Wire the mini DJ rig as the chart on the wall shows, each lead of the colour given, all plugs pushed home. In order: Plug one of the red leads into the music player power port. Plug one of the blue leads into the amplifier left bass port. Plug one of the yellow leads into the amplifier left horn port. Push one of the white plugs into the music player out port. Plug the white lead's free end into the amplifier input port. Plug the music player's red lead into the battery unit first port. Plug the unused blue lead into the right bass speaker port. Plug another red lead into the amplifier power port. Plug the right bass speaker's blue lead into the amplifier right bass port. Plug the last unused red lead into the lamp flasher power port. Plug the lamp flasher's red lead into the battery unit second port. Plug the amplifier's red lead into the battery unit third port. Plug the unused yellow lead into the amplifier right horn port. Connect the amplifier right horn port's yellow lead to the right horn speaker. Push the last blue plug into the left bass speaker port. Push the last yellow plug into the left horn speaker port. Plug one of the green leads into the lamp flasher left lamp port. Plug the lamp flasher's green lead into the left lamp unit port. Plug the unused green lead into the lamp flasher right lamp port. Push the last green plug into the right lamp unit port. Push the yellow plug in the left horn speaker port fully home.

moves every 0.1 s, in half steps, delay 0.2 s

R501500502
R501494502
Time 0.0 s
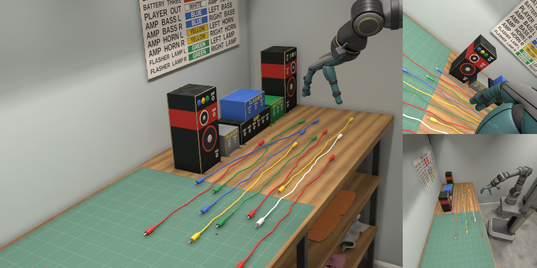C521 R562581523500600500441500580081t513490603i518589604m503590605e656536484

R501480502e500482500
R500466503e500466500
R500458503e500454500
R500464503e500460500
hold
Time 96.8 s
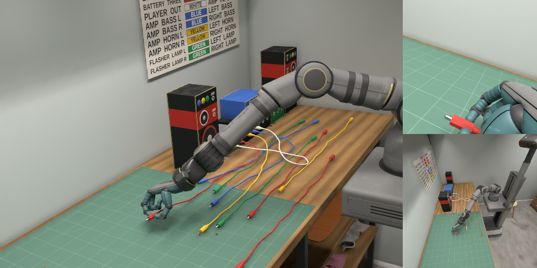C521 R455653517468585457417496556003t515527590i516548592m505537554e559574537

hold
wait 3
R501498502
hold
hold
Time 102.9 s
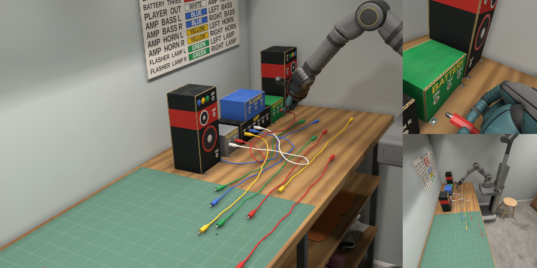C521 R566649694452586516552513584002t516528590i516548592m505537554e624553630

R489516517t500507497i501493496
Rt500504499i501495498
Ri501496498
hold
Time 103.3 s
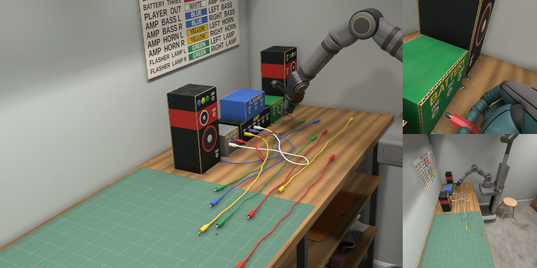C521 R565655700453586519558514580002t516528590i516548592m505537554e622560635

Rm500500501
hold
hold
hold
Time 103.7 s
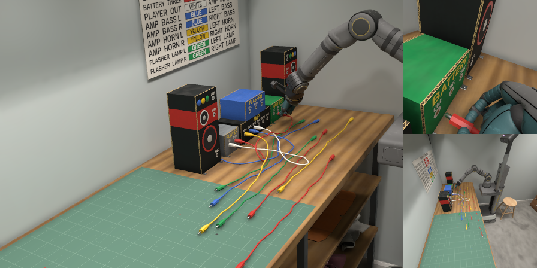C521 R565655701453586519558514580002t516528591i516548593m505537554e621560635

hold
hold
hold
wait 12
R501498502500498500500
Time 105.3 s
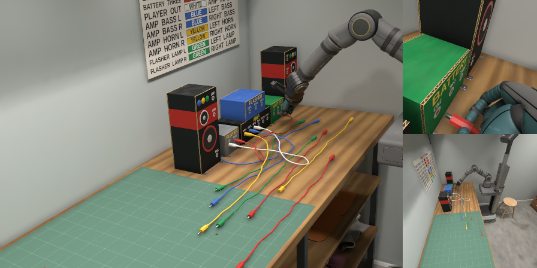C521 R565655701453586519558514580002t516528591i516548593m505537554e621560635

R498500505497492497500i500495497
R495498508496488495500
R493500509496488495500m500500499
R492500507t500505498
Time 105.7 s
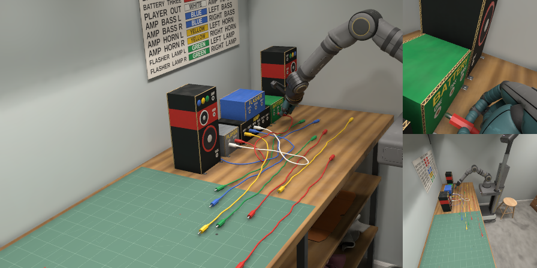C521 R565655701453587518556514581002t516528591i516548592m505537554e622560635

R492500507
R492498507
R492498507
R492498507
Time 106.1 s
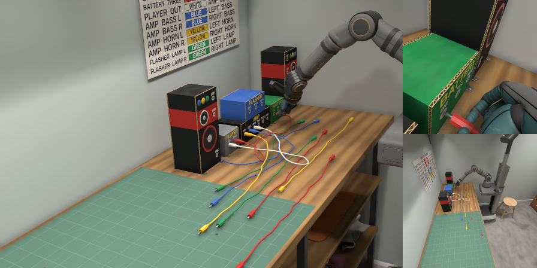C521 R563655702454588515553514584002t516528591i515548592m505537554e622561637

hold
R495500504t500505498i501495497
Rt500506498i501494497
Rt501507497i501493496m500501499
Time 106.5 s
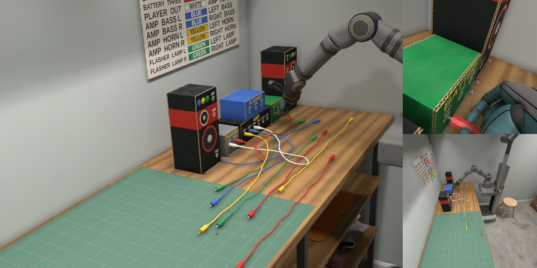C521 R563655703454588515553514584002t515528590i515548592m505537554e622562638

Rt502508497i502492496
Rt502509496i502491495
R494500500t502513494i503487492
R489498500501500502500t502515492i502485490
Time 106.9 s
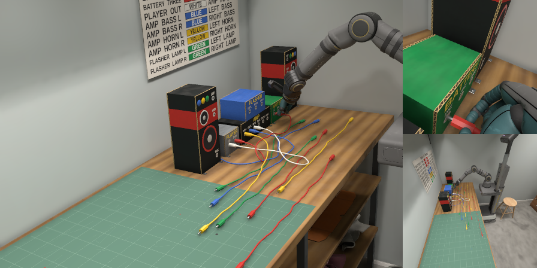C521 R562655703454588515553514584002t515528590i516548592m505538553e622562638

R487498501501500504500i503485490
R485498501502500506500t503515492
R482498503
R482500505
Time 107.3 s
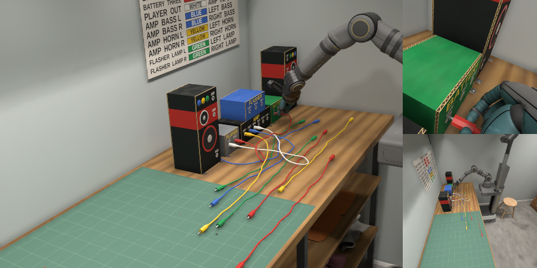C521 R562655703454587515553514583001t514529590i515547592m505538553e622563638

R481498505
R479498506
R479498506
hold
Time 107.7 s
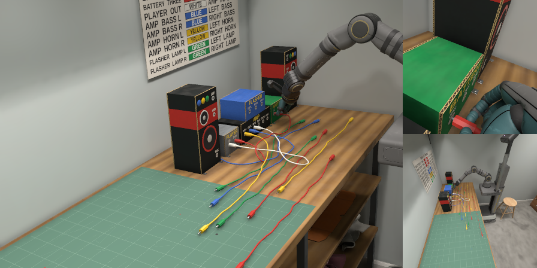C521 R561655703452586516554514583001t515529590i515548592m505538553e621563638

hold
hold
R494498502t503511495i503488493
R501498502t501504499i501495498
Rt500499500i500501500
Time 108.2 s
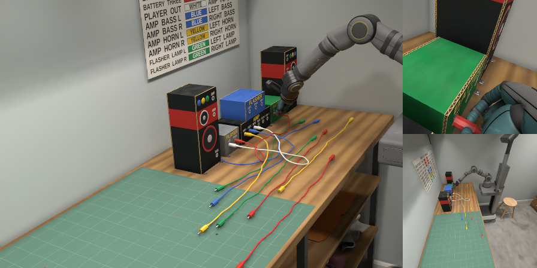C521 R560655704452587516554514583001t514529589i515548592m505538553e621564638

R503498501t500499500
R506490498t500498500i500502500
R511480496t500498500i500502499
R521468494501498497500t500497499i500502499
